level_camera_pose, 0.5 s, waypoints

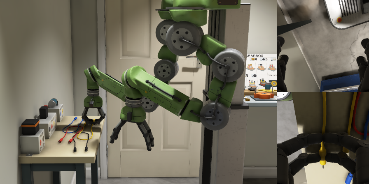R -223 540 1654, -1 100 -1, -100 -1 -4, 0, tips 18 -6 131, 18 7 131, -18 10 129, -18 -11 129. L -22 473 1235, -4 100 9, 95 7 -32, 126, tips 18 74 147, 18 -74 147, -18 -74 147, -18 74 147. Base. Camera 550, 0 22 98, 100 -1 0
R444635664499600499400499496000t500500500i500500500m500500500r500500500 L495618559496600509595507468126t500500500i500500500m500500500r500500500 B500500500

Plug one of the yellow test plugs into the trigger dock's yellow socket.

R438621668470595509412476458000t500523479i500467467m500469473r500531472
